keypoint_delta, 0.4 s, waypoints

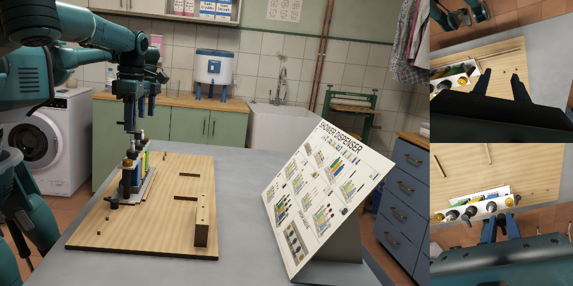R -205 209 875, 0 100 0, 2 0 -100, 20. L -227 243 1221, 1 100 0, 44 0 90, 44. Base. Camera 426, 3 26 97, 99 -10 0

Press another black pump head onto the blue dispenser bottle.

R503526529501501481500501521 L500500500500500499500500499 B500500500
